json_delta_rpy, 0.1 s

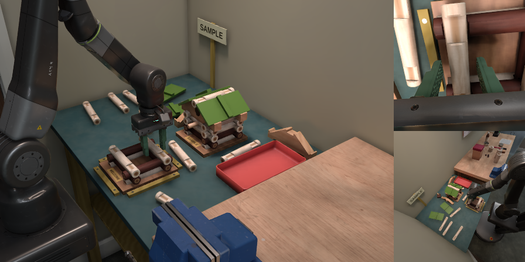R 435 2 53, 0 0 -100, -100 6 0, 47. Base. Camera -93 -884 743, 52 67 -52, 79 -62 -1

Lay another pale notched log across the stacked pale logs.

{"arm": {"position": {"x": 0.6, "y": -0.5, "z": 8.1}}}
